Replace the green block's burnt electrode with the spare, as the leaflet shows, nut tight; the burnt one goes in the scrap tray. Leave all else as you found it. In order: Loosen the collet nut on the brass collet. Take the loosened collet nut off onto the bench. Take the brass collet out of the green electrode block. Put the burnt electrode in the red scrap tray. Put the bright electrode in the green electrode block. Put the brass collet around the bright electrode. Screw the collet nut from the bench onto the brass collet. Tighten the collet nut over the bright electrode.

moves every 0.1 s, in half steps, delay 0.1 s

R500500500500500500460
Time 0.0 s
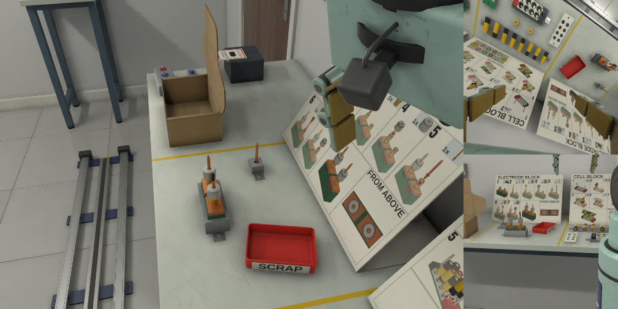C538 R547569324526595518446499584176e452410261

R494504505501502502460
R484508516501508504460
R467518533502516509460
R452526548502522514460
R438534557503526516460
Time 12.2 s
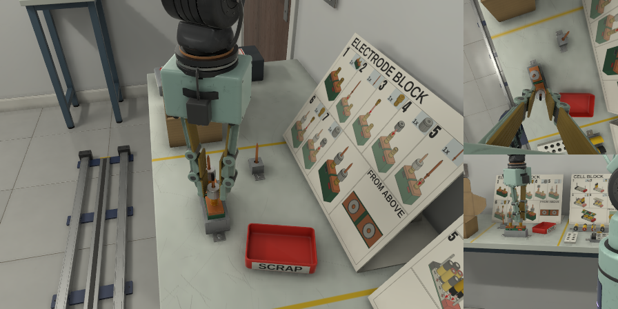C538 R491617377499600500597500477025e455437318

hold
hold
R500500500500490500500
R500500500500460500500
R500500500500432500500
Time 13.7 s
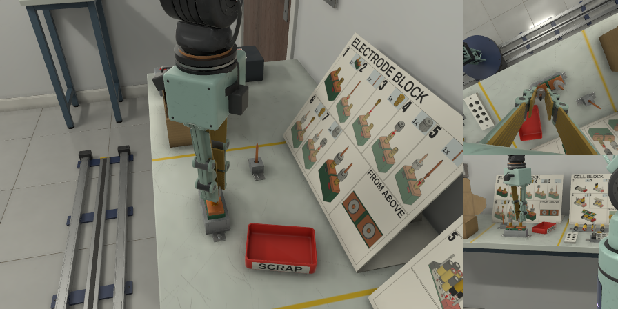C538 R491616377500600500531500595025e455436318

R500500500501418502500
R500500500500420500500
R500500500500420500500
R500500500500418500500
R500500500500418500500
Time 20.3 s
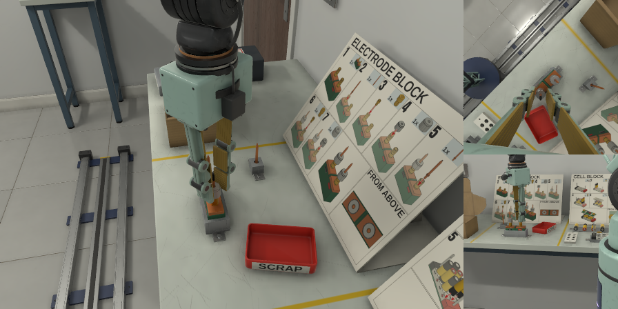C538 R491616377500600500571500571032e455436318

R500500500500582500500
R500500500500582500500
R500500500500582500500
R500500500500580500500
R500500500500570500500
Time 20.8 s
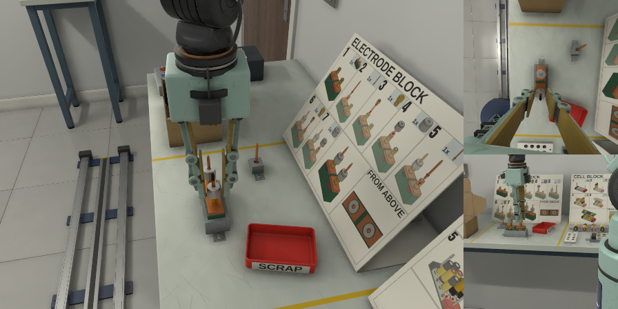C538 R491616377500600500600500502032e455436318

R500500500500540500500
hold
hold
R500500500500500500468
hold
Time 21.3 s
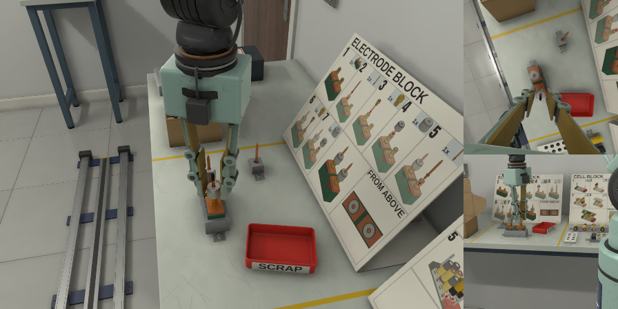C538 R491616377500600500597500477032e455436318

hold
hold
hold
hold
R500500500500490500500
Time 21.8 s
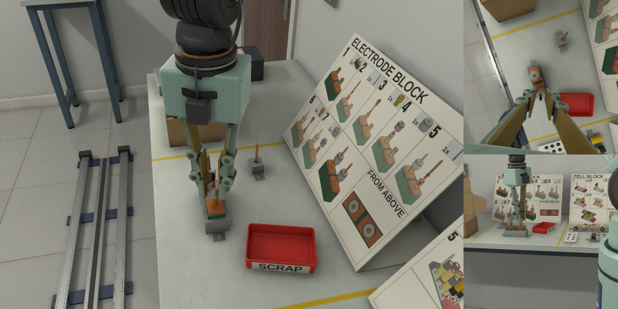C538 R491616377500600500597500476025e455436318

R500500500500458500500
R500500500500432500500
R500500500498420501500
R500500500500418500500
R500500500500418500500
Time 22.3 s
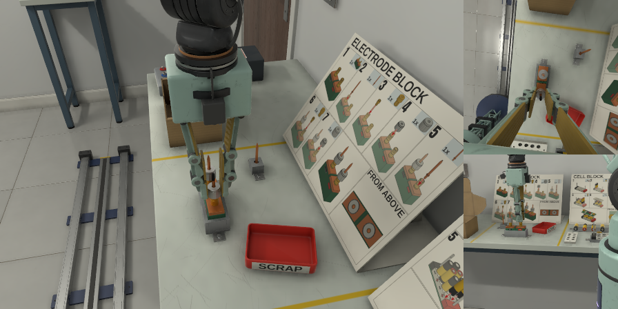C538 R491616377500600500596500527025e455436318

R500500500500420500500
R500500500498420501500
R500500500500418500500
R500500500500418500500
R500498500500418500500
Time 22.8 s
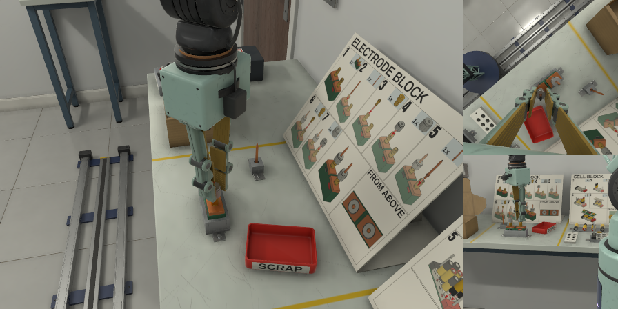C538 R491616377500600500551500586025e455436318

R500498500500420500500
R500500500500420500500
R500500500500418500500
R500498500500418500500
R500498500500420500500
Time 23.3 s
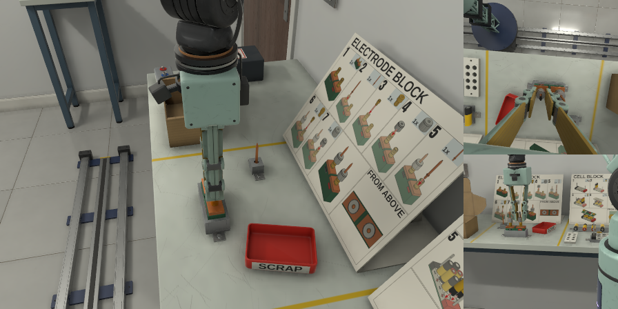C538 R491616377500600500478500597025e455436318

R500500500500420500500
R500500500500418500500
R500498500500418500500
R500498500500418500500
R500500500500420500500
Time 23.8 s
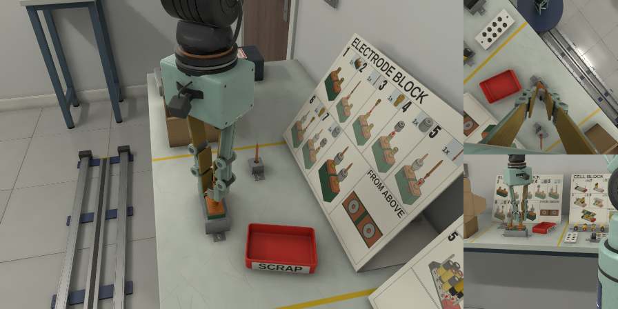C538 R491616377500600500416500555025e455436318

R500498500500420500500
R500498500500420500500
R500500500500418500500
R498498501500418500500
R498498501500420500500
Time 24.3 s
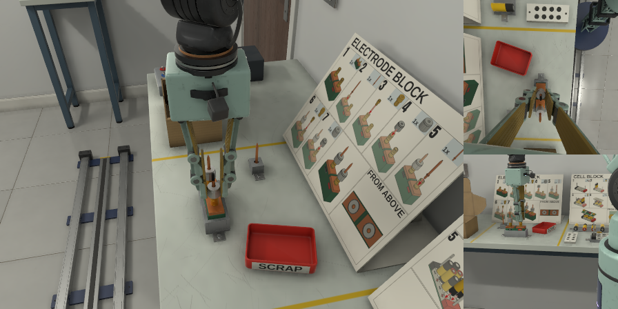C538 R491616377500600500402500482025e455436318

R500500500500420500500
R500500500500418500500
R500498500500418500500
R500498500500420500500
R500500500500420500500
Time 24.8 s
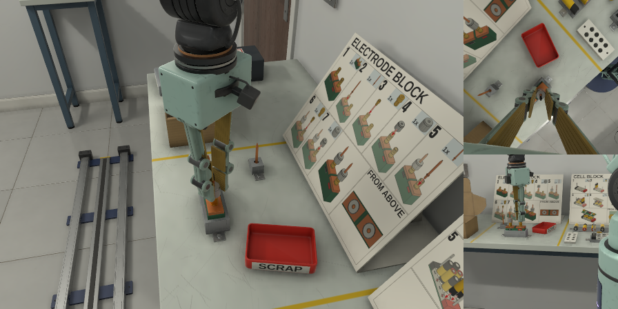C538 R490616377500600500441500419025e455436318

R500498500500418500500
R500498500500418500500
R500500500500420500500
R500498500500420500500
R500498500500420500500
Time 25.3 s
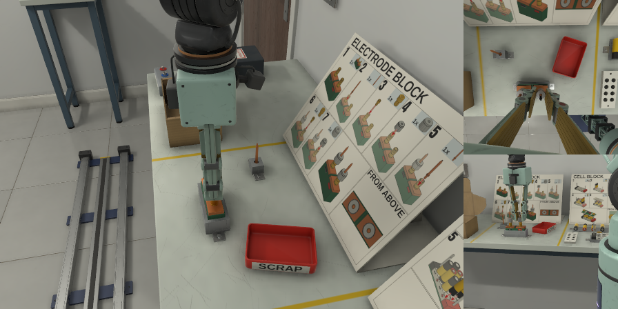C538 R491616377500600500513500401025e454436318

R500500500500420500500
R500498500500418500500
R500498500500434500510
R500500500500466500507
hold
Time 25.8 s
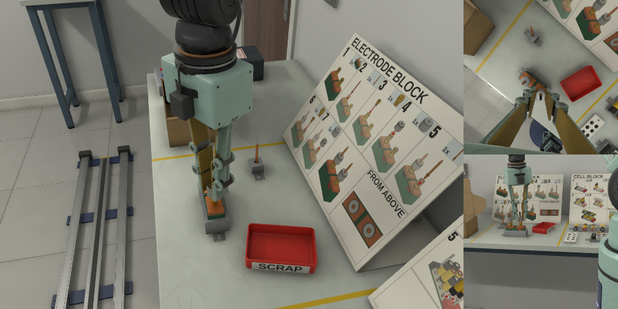C538 R491616377500600500572500430025e454436317

hold
hold
hold
R500500500500534500500
R500500500500568500500
R500500500500580500500
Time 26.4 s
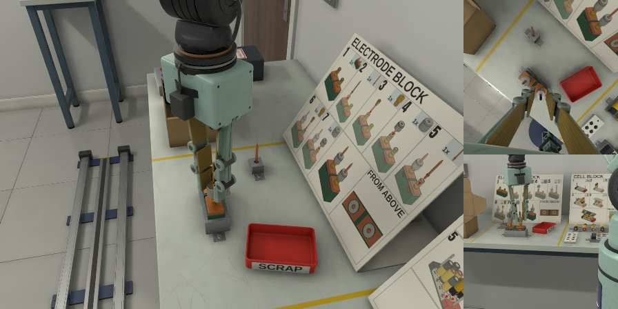C538 R490616377500600500566500425032e454436318

R500500500500582500500
R500500500500582500500
R500500500500580500500
R500500500500580500500
R500500500500582500500
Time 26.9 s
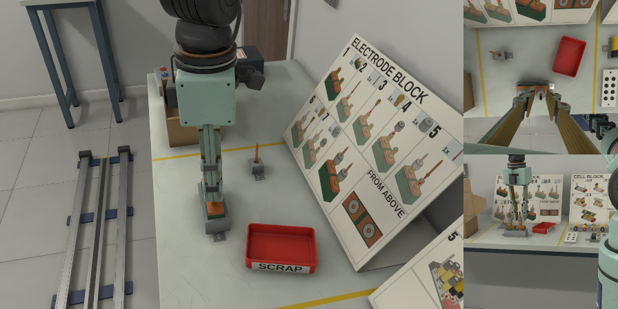C538 R490616377500600500496500400032e455436318

R500500500500582500500
R500500500500580500500
R500500500500580500500
R500500500500580500500
R500500500500582500500
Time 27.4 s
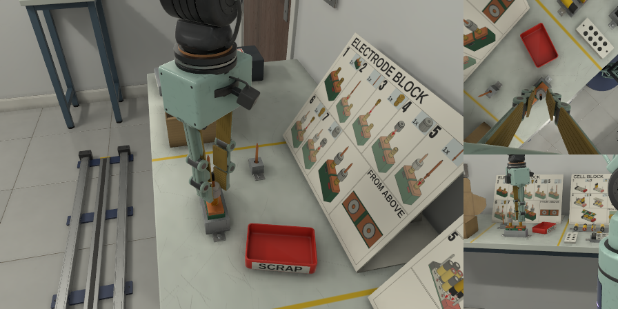C538 R490616377500600500428500430032e455436318

R500500500500582500500
R500500500500582500500
R500500500500580500500
R500500500500580500500
R500500500500580500500
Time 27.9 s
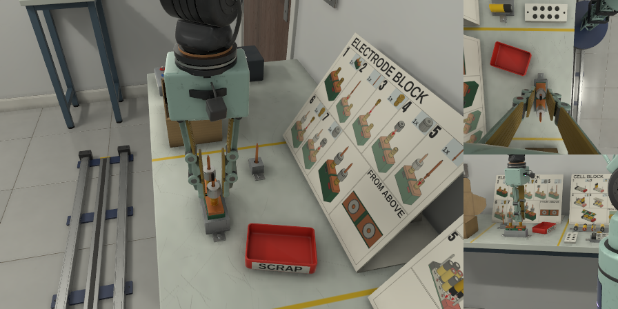C538 R491616377500600500400500500032e455436318

R500500500500580500500
R500500500500582500500
R500500500500582500500
R500498500500580500500
R500498500500580500500
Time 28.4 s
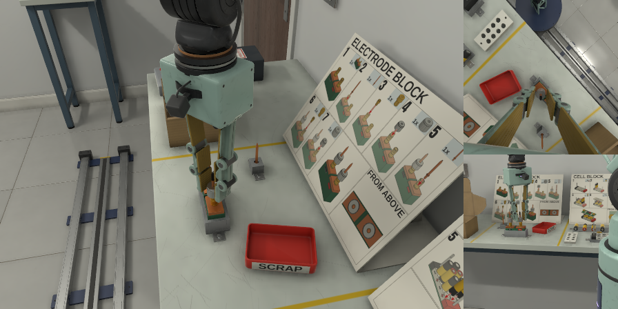C538 R491616377500600500427500569032e455436318

R500500500500580500500
R500502500500582500500
R500500500500582500500
R500500500500580500500
R500500500500562500500
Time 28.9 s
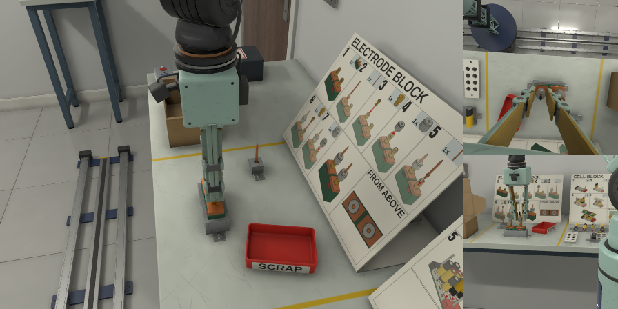C538 R491616377500600500495500600032e454436318

R500500500500530500500
hold
hold
R500500500500500500468
hold
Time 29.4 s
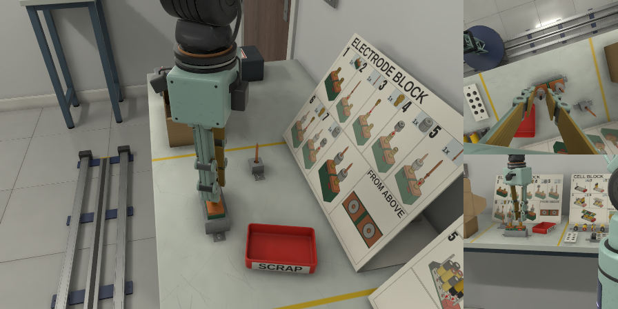C538 R491616377500600500523500597032e454436317

hold
hold
hold
hold
R500500500500482500500
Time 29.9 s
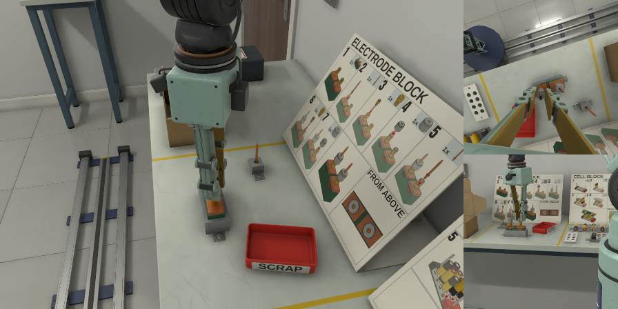C538 R490616377500600500524500597025e454436317

R500500500500448500500
R500500500500426500500
R500500500500420500500
R500500500500420500500
R500500500500418500500
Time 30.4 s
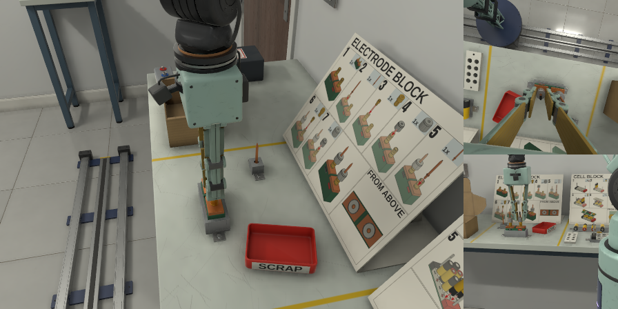C538 R490616377500600500469500595025e454436317

R500500500500418500500
R500500500500420500500
R500500500500420500500
R500500500500418500500
R500500500500418500500
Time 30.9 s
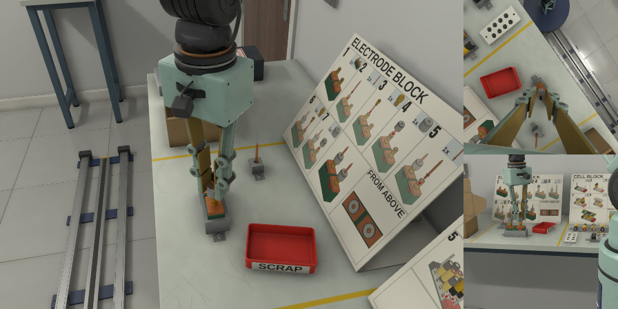C538 R490616377500600500412500547025e454436317

R500500500500420500500
R500500500500420500500
R500500500500418500500
R500500500500418500500
R500500500500420500500
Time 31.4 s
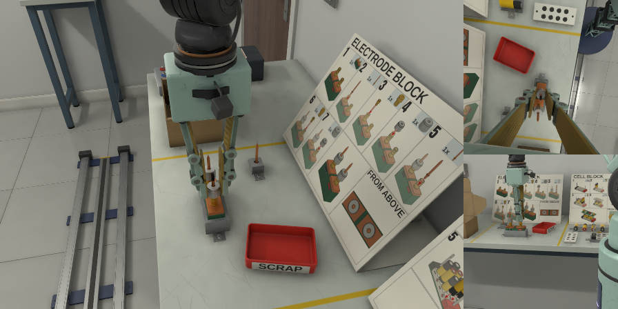C538 R490616377500600500404500473025e454436317

R500500500500420500500
R500500500500418500500
R500500500500418500500
R500500500500420500500
R500500500500420500500
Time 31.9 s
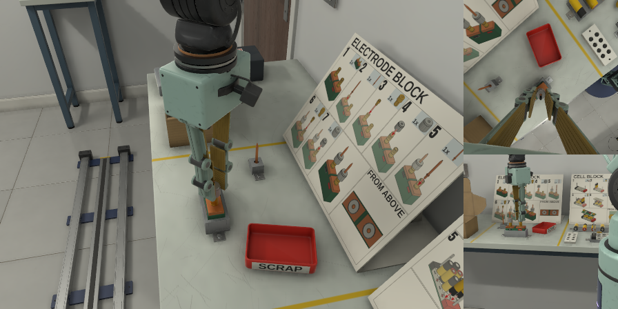C538 R490616377500600500449500414025e454436317

R500500500500418500500
R500500500500418500500
R500500500500420500500
R500498500500430500500
R500494500500460500500
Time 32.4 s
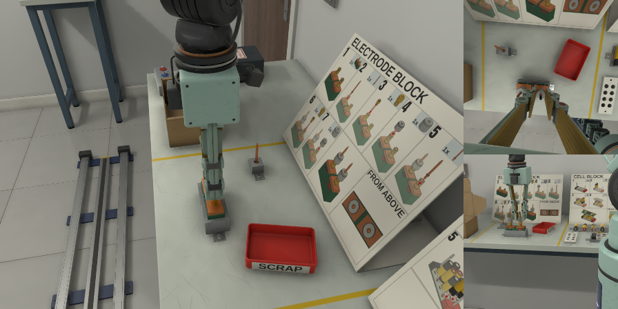C538 R490616377500600500521500402025e454436317

R500490500500486500500
R500490500
R501494502
R501496502
hold
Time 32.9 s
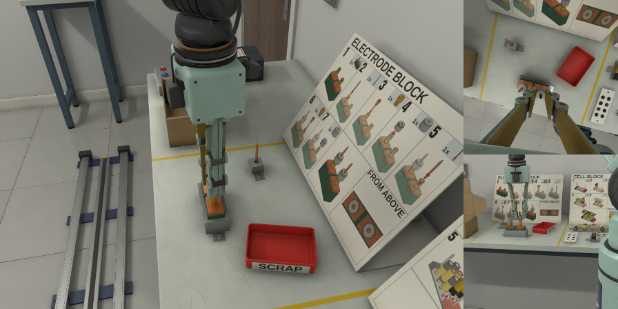C538 R491614377500600500532500405025e454435316

hold
hold
R499484498
R500464500
R500440500
R504430502
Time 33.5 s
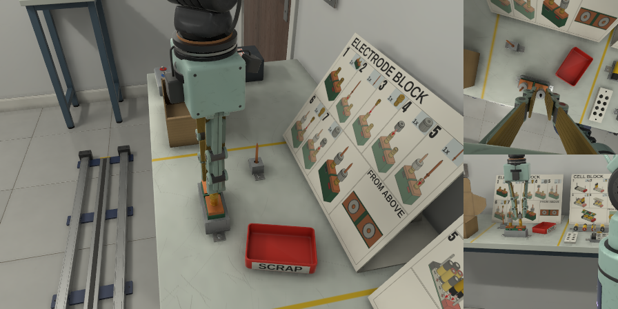C538 R490610377500600500532500405025e453433314

R516432510
R535450523498496501500
R555480538498494501500
R564512543500492500500
R554552536
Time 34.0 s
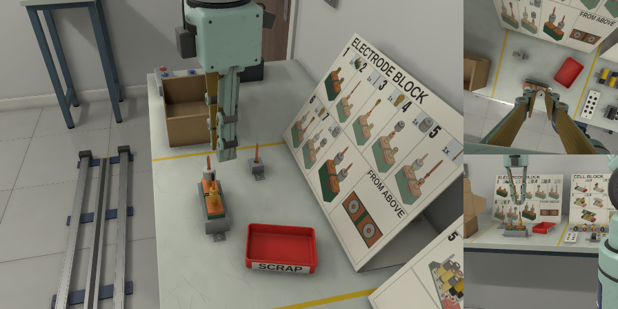C538 R497595382499600500535500406025e452430310

R534584521
R515604511
R503606503
R499600498
R499588498
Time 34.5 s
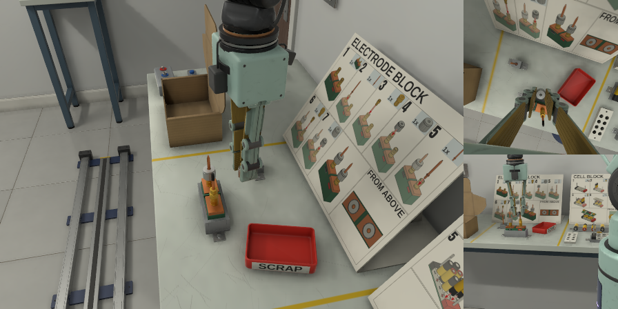C538 R505616387499600499537500407025e463444322

R499572498
R499556498
R499538498
R500524500500500500511
R500510500
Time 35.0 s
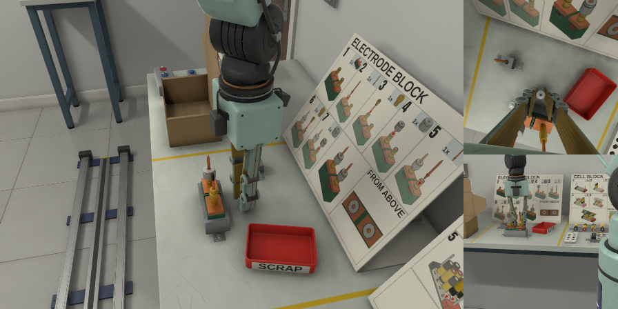C538 R505634387500600500537500407025e468453330

hold
hold
hold
hold
R498484501
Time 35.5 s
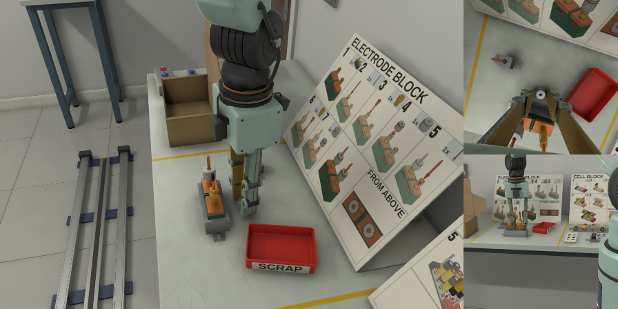C538 R505635387500600500537500407036e468454330

R498464501
R500436500
R499418498
R492408494
R483412489499500498500
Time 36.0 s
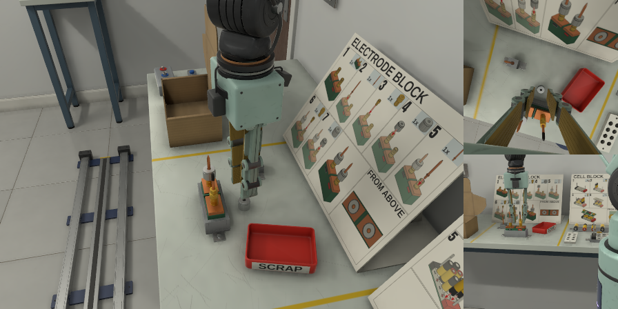C538 R505621387500600501537500407036e464447325

R481442487503500487500
R484470490508500475492
R485488492510500471500
R485492492509500474500
R486492493508500478500
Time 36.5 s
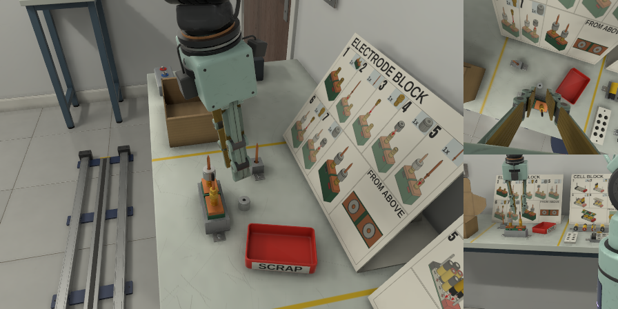C538 R501609384517598507537500407028e452433316

R489496493505500481500
R488498495504500483500
R491498495506500485500
R492496494506500485500
R489498493504500486500
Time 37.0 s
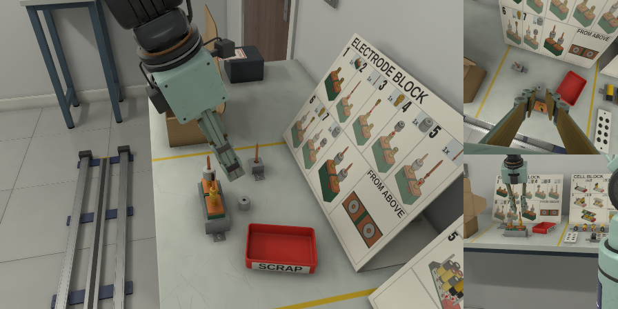C538 R498608382532594513537501407028e443429314

R489500493503500485500
R489498493506500485500
R489500493506500485500
R489500493504500486500
R486500493506500482500
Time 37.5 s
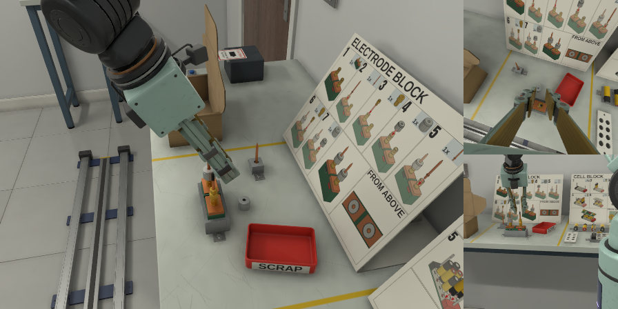C538 R495608380544588518537500407028e437428315

R484500490508502478500
R480500491509502474500
R480502491511500470500
R477502488511500467500
R481504490511500467500
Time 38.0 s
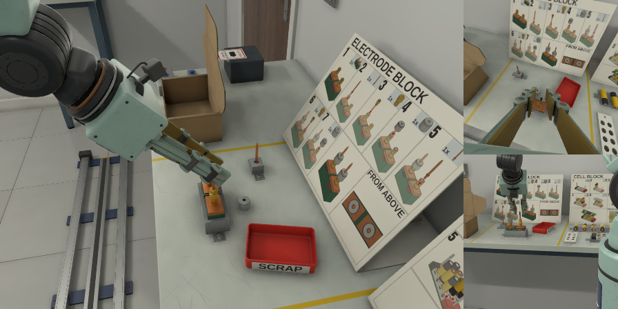C538 R490608378562574526538500407028e429431322

R485504492511502470500
R489508491509502474500
R492512494506502479500
R502522499503502487500
R508532501
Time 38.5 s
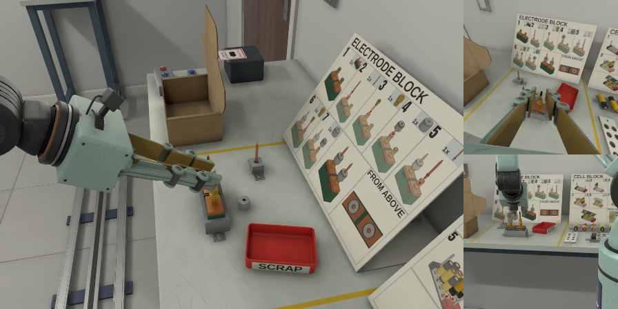C538 R486610376577556531538501407028e420445341

R511532501
R510522502
R506510501
hold
hold
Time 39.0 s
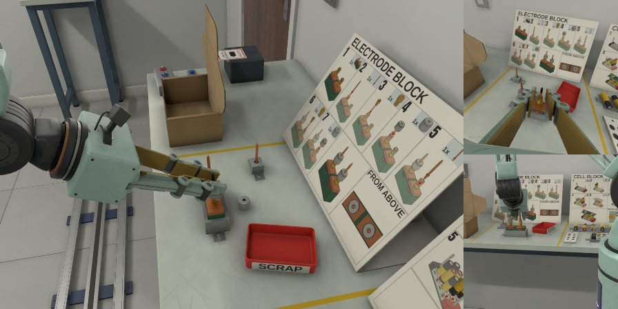C538 R488615376577556531537500407028e422450345

hold
R500500500500500500472
hold
hold
hold
hold
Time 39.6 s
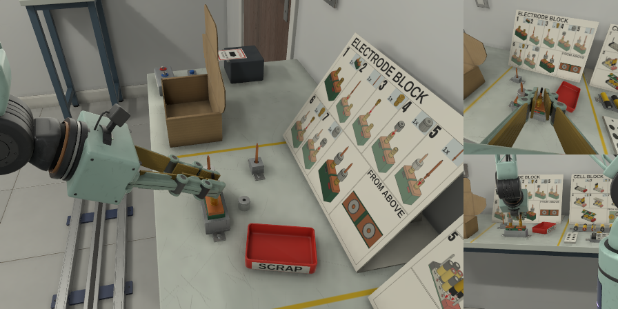C538 R488615376577556531537500407013e422450345

hold
R500498500
R501484502
R500468500
R500448500
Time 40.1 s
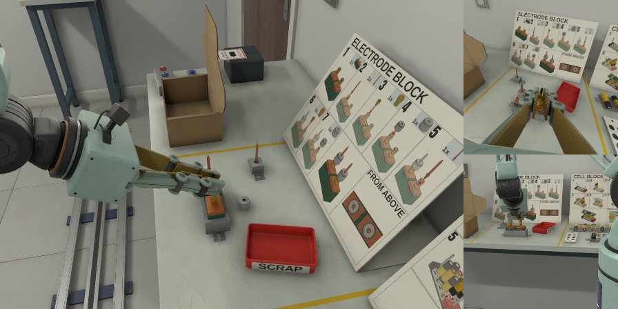C538 R488614376577556531537500407012e422449344

R500438500
R502438499
R500448500
R492474499
R480498498500504497500
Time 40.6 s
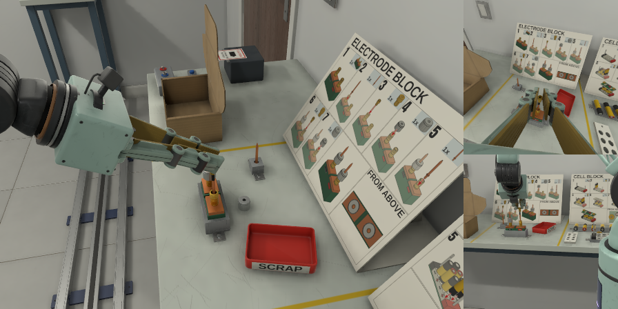C538 R488599376577556531537500407012e419435329

R465530495500506497500
R454560492499508498500
R451582491499510498500
R454590492500510500500
R465590493498508501500
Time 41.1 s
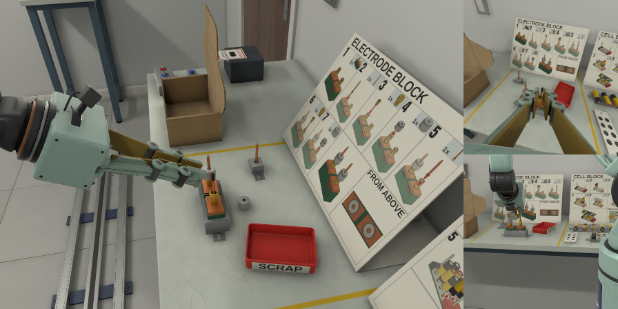C538 R478612374579555526531500405012e409450347

R481582495
R492570499
R497554500
R499538498
R500524500500498503513
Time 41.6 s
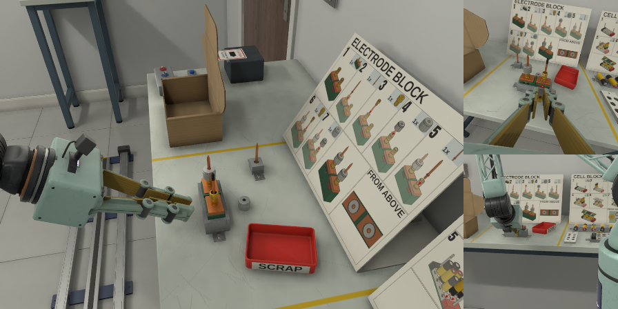C538 R474630374580555524529499404012e406465359

R500512500
hold
hold
hold
hold
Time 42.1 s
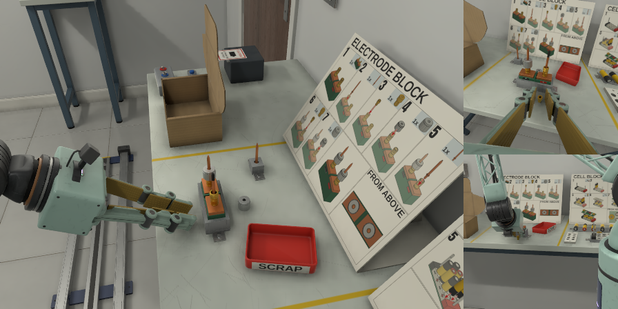C538 R474633373579556524529500404026e407468361

hold
hold
R500482500
R503460500
R516434500500496500500
R533420501500492500500
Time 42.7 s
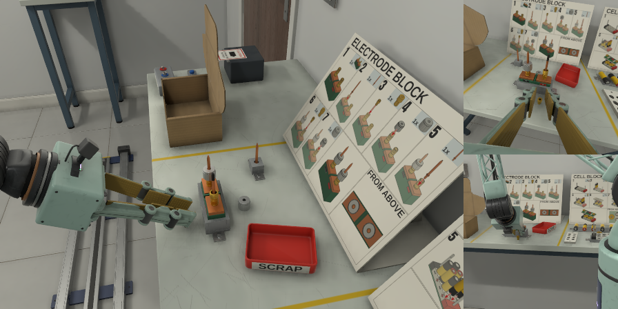C538 R474629373579556524530500404026e407464358

R543422501500490500500
R544438505502490499500
R543468511502494499500
R543492514
R533506511
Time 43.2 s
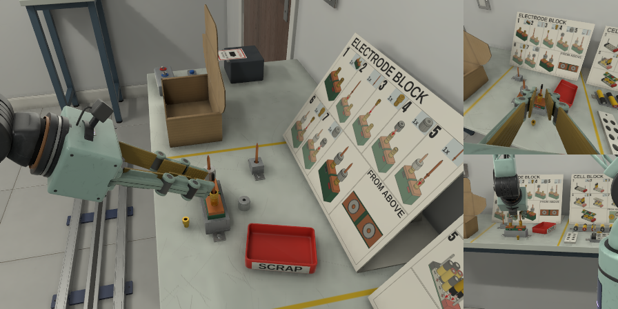C538 R485612375577556530536500407026e420447343

R522508508
R508506504502498499500
hold
hold
hold
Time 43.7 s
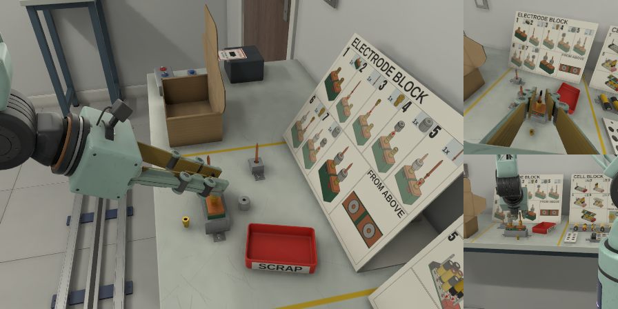C538 R489614377577556531537500407026e423449344

R500500500500500500474
hold
hold
hold
hold
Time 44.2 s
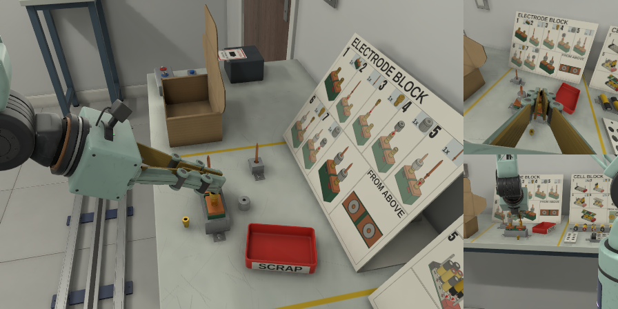C538 R489614377577556531537500407005e423449344

hold
R500496500
R500484500
R500466500
R503446497
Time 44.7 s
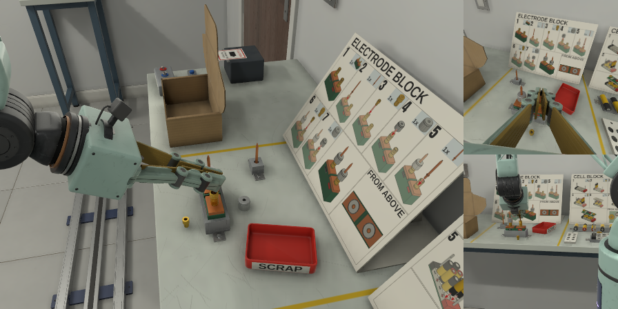C538 R489612377577556531537500407004e423448343

R507434496
R519442489496500508500
R530460483493500516500
R539476478491500526500
R542486475489500533500
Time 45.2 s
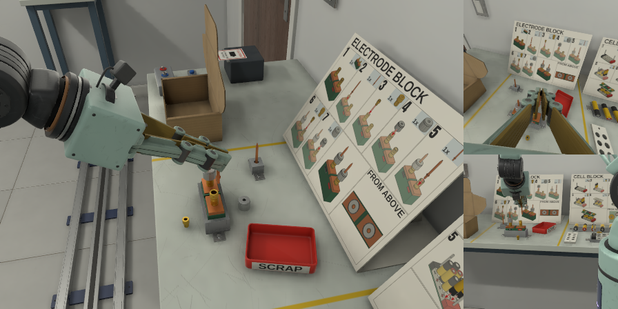C538 R494598374573562529537499407004e427429320

R545492473487500537500
R547496472488500536500
R540498477490500529500
R531500484492500522500
R525500487493500516500
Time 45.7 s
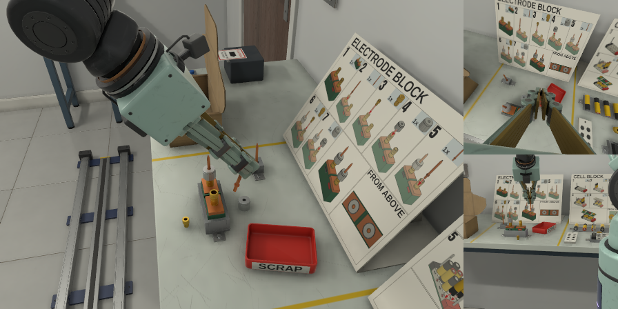C538 R505597368553582521537500407004e437421303

R524500485493500514500
R521502485493500514500
R518504487495500512500
R516504492495500512500
R518502490495500512500
